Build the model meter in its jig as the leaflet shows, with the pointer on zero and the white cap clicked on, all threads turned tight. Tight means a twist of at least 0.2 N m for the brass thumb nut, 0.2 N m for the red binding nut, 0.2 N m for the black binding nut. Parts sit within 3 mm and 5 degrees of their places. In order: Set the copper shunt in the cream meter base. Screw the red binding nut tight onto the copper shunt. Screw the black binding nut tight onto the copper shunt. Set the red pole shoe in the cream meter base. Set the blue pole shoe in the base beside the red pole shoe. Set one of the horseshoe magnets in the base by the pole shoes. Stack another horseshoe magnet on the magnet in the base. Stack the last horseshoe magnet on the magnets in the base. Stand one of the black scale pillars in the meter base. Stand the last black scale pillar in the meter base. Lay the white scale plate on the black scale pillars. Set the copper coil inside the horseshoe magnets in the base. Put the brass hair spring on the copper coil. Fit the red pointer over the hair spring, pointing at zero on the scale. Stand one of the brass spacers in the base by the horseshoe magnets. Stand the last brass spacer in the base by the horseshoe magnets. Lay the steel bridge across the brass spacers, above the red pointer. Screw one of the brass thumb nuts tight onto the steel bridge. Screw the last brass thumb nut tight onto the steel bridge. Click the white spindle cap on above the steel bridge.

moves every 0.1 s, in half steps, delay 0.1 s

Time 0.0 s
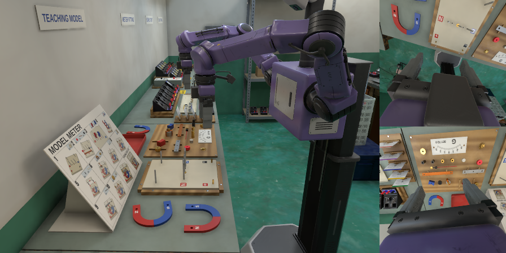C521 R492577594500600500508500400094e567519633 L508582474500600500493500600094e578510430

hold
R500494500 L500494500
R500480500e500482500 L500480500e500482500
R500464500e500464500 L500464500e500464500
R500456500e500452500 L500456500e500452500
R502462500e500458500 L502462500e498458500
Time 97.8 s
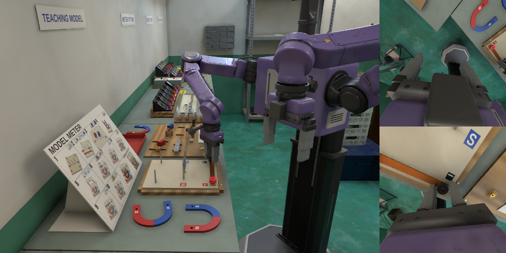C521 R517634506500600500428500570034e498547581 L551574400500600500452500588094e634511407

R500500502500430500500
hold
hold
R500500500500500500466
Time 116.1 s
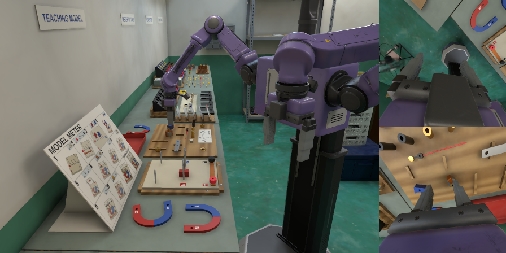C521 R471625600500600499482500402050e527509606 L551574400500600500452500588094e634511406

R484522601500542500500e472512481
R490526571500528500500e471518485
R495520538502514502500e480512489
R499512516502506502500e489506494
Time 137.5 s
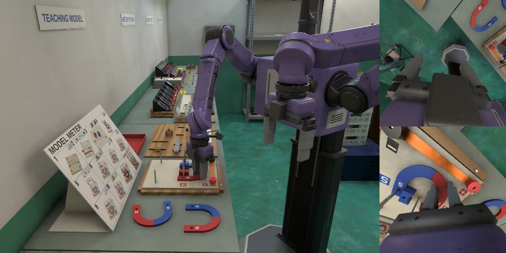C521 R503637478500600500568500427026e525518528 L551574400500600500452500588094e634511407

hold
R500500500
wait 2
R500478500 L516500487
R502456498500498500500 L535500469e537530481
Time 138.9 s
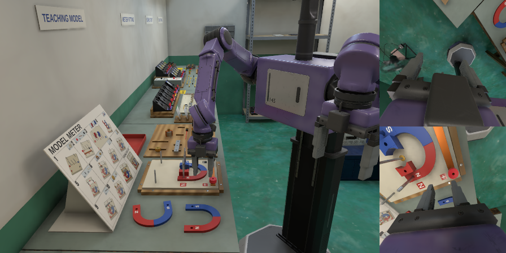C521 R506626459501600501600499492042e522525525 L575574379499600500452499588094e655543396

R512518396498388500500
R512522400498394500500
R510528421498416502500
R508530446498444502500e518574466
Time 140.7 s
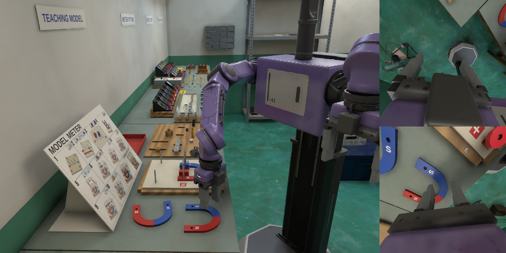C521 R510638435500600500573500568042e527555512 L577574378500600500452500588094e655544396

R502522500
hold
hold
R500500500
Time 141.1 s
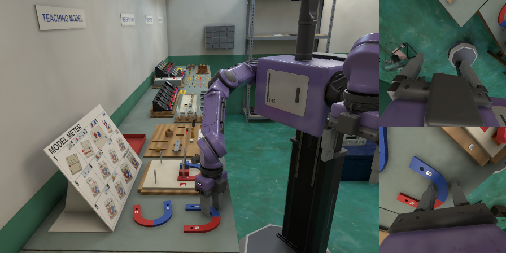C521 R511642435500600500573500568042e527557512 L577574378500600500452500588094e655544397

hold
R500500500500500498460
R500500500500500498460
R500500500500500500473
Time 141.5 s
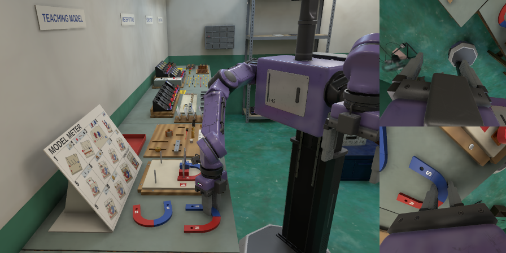C521 R511642435500600500573500568026e527557512 L577574378500600500452500588094e655544397

hold
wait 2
R500482500
R500460500
R498424502
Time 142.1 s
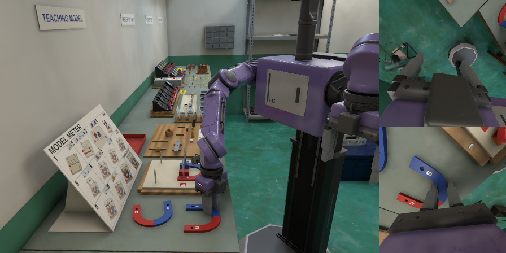C521 R511641435500600500573500568026e527556512 L577574378500600500452500588094e655544397

R499400508
R497384527
R496384547
R491400575e453394578
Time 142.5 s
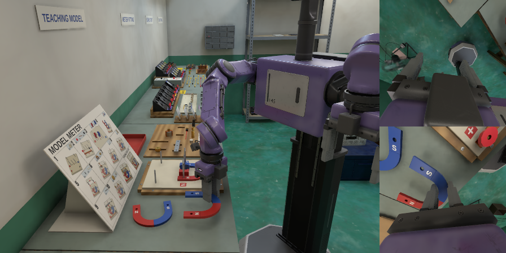C521 R510625437500600500573500568026e523541517 L577574377500600500452500588094e655544397

R491418597
R490446616
R490466624
R489484630
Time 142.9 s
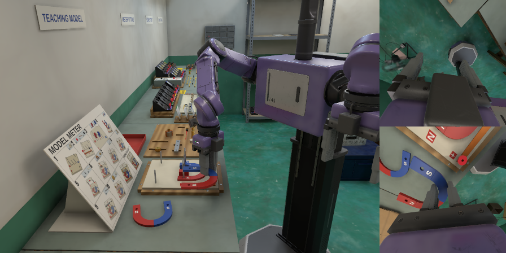C521 R509613453499600500573500568026e515525533 L577574378500600500452500588094e655544396

R489490630500502498500
R487496630e476460612
R487496630e480468613
R489498628e486474612
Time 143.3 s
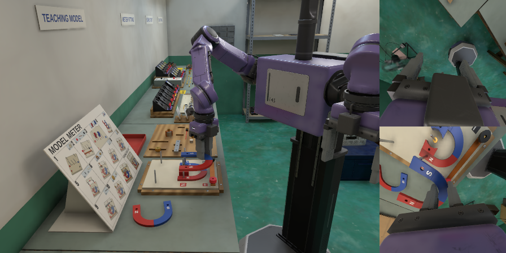C521 R506612474500600500574500568026e511517552 L577574378500600500452500588094e655544396

R490498622e493480607
R492510593e494492578
R495522562e494502548
R497522531e495506519
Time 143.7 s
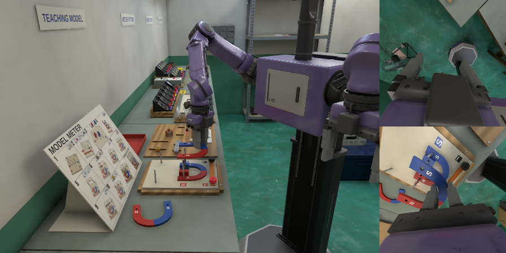C521 R504612493500600500574500568026e509515566 L577574378500600500452500588094e655544396

Re497504507
hold
hold
hold
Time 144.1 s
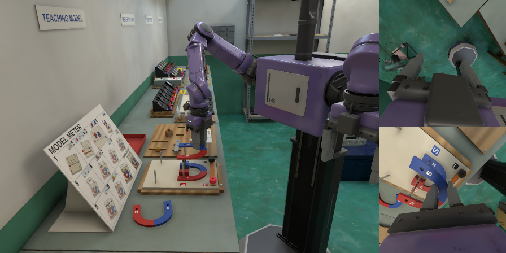C521 R504615496501600500574499568026e509516567 L577574377500600500452500588094e655544396

hold
hold
hold
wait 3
R500502498
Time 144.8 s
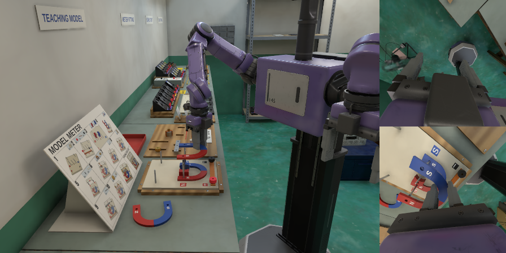C521 R504615496501600500574499568026e509516567 L577574378500600500452500588094e655544396

R500508498
R500512498
R500514498498502502500
hold
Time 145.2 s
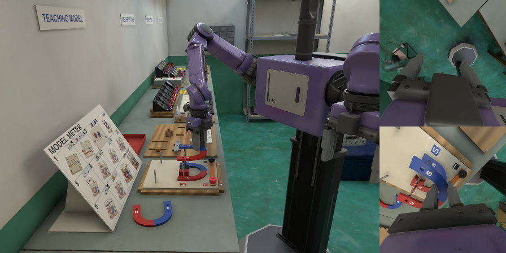C521 R504617495501600500574500568026e509517566 L577574378500600500452500588094e655544396

hold
hold
hold
R500514500
R500530500
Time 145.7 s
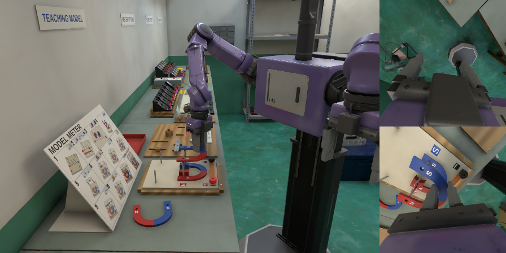C521 R504618495500600500574500567026e509517566 L577574378500600500452500588094e655544396

R500548502
R500554500
R500552500e485528482
R500546500
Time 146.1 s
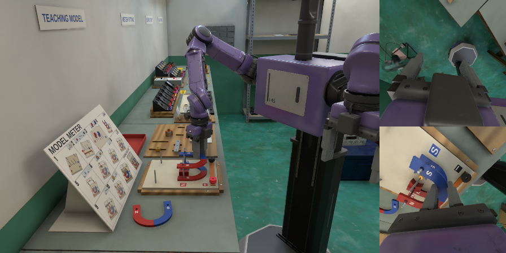C521 R504627495500600500574500567026e507520562 L577574378500600500452500588094e655544396

R500532500
R500522500
hold
hold
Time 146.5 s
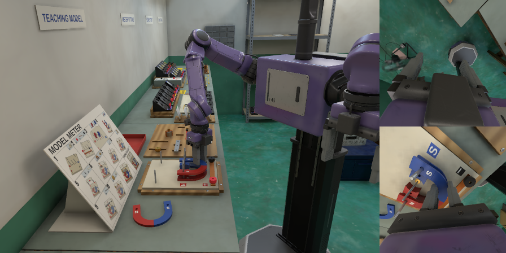C521 R504631495499600500574501567026e506523560 L577574378500600500452500588094e655544396

hold
hold
R500498500
R500494500
R500492500
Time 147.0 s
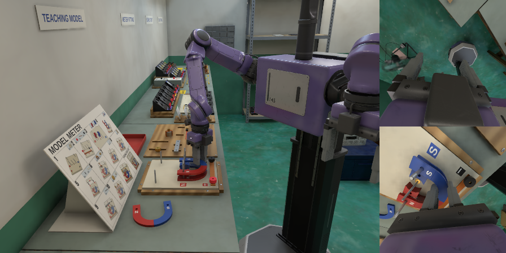C521 R504631495499600500574500567026e506523560 L577574378500600500452500588094e655544396

hold
hold
hold
hold
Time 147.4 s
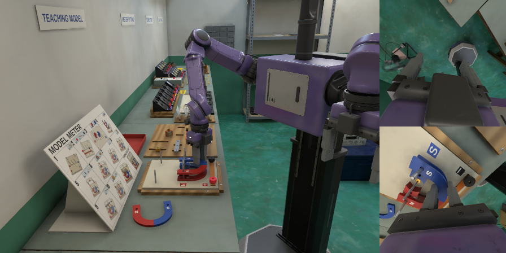C521 R504630495500600500574500567026e506523561 L577574378500600500452500588094e655544396

hold
R500504502
R500508502
R500508502
hold
R500500500
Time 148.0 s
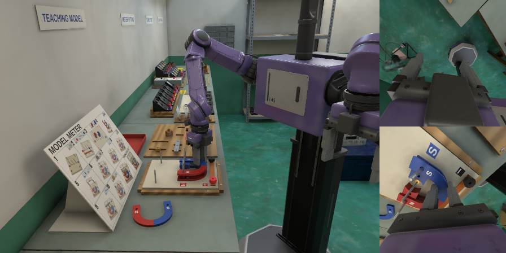C521 R504632495500600500574500567026e505523560 L577574378500600500452500588094e655544396

hold
hold
R500506500
R500512500
R500516500
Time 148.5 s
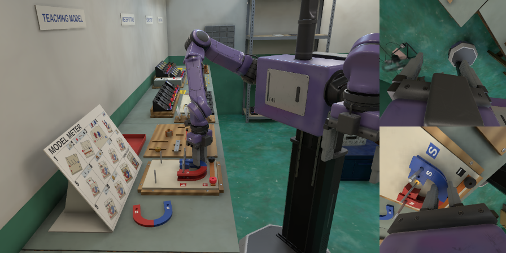C521 R504633495500600500574500567026e505524560 L577574378500600500452500588094e655544396

R500514500
R500510500
hold
hold
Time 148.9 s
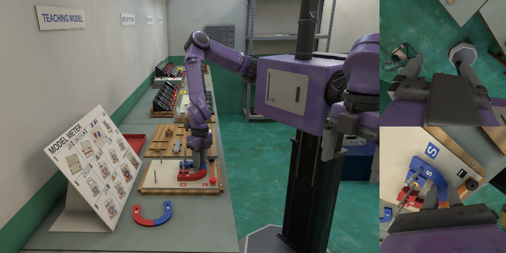C521 R504635495500600500574500567026e505525559 L577574378500600500452500588094e655544396

R500502500500500500510
R500502500500500500509
hold
hold
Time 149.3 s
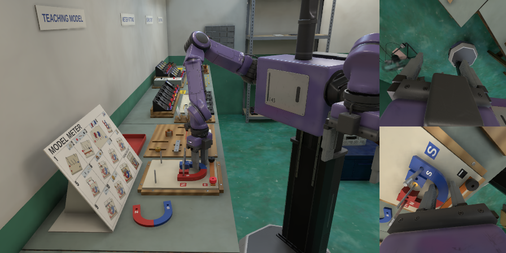C521 R504635495500600500574500567035e505525559 L577574378500600500452500588094e655544396

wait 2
R500482500
R500460500
R500430500e514468530
R502408502e517462538
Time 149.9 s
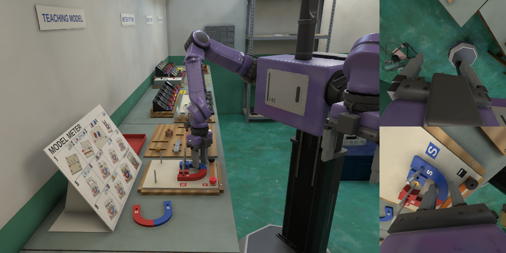C521 R504631495500600500574500567035e506522561 L577574378500600500452500588094e655544396

R502394500
R500392500
R500408500
R500430500
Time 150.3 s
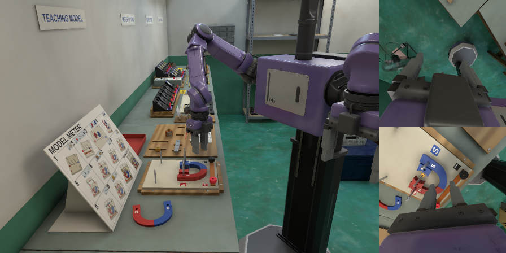C521 R504614495500600499574501567035e510514568 L577574378500600500452500588094e655544396

R500458500
hold
hold
hold
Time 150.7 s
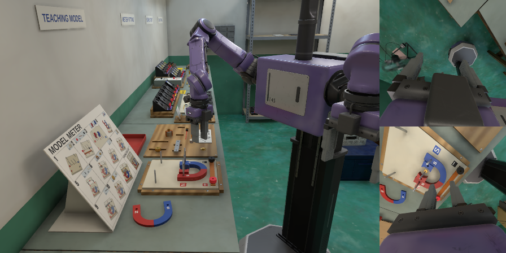C521 R504607495500600500574500567035e511512569 L577574378500600500452500588094e655544396

hold
B496500500
B484500500
B471500499
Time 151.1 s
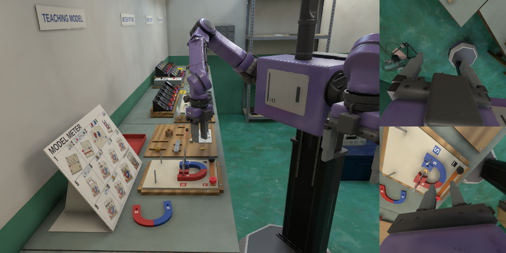C521 R505607496500600500574500567035e513512570 L578575378500600500452500588094e657544398

B465500499
B472500499
L502498502
B498500494
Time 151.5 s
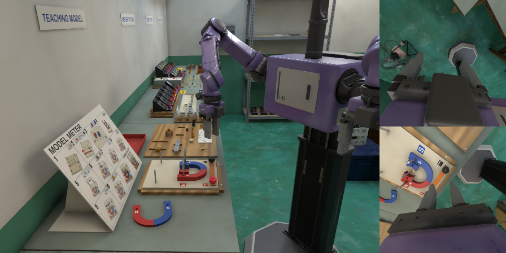C521 R518606503499600499574501567035e523512576 L590573385499600499452500588094e666544403

B502500486
B501500475
L503496506 B500500466
R508494509 B500500457
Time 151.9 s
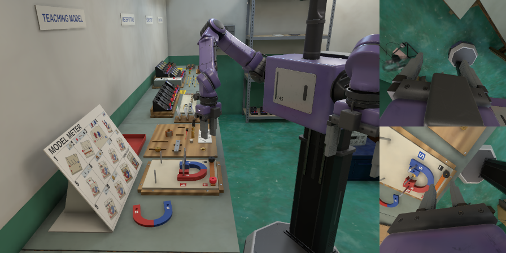C521 R513607508500600500578500562035e525512582 L579574386500600500457500590094e658544400

B500500449
L494502499 B500500442
B500500435
R500500502 L498498502 B500500429
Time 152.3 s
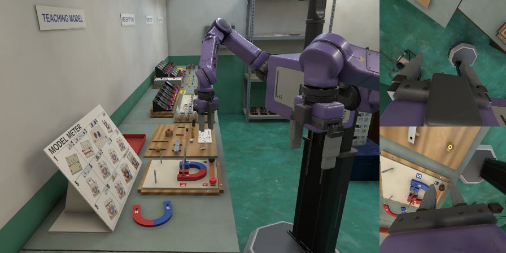C521 R511607527500600500587500549035e535512597 L556575395500600500472500596094e636543397

B500500423
B500500419
B500500416
B500500415
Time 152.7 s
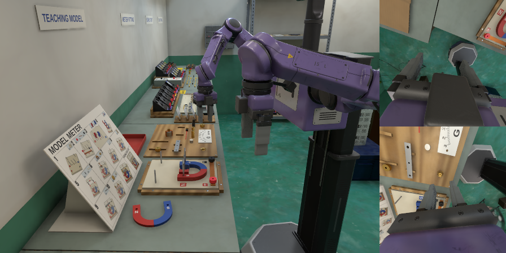C521 R513607553500600500596500528035e552512616 L527574415500600500495500600094e605543398

B500500413
B500500413
B500500414
R500500502 L500500502 B500500417
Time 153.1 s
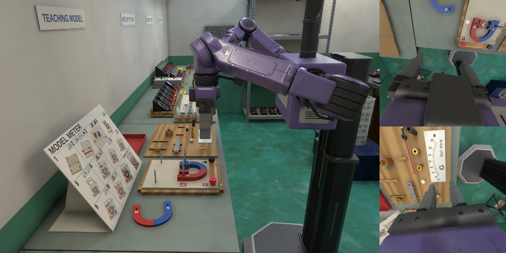C521 R522607580500600500600500504035e575512632 L501574443500600500519500598094e573543407

B500500420
B500500424
B500500429
B500500435
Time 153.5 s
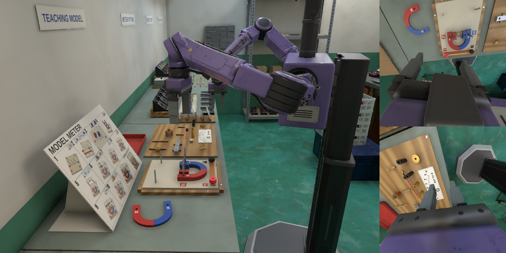C521 R535607601500600500598500482035e598512640 L485574473500600500540500591094e547543421

B500500442
R500500498 L502500498 B500500450
B500500458
L501500496 B500500467
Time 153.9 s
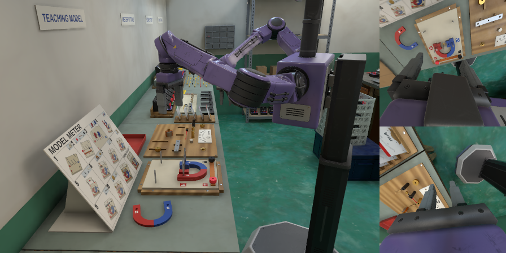C521 R546607614500600500594500467035e615512643 L478574494500600500554500584094e532543434

B500500476
R500500498 B500500486
L499500496
R497498496
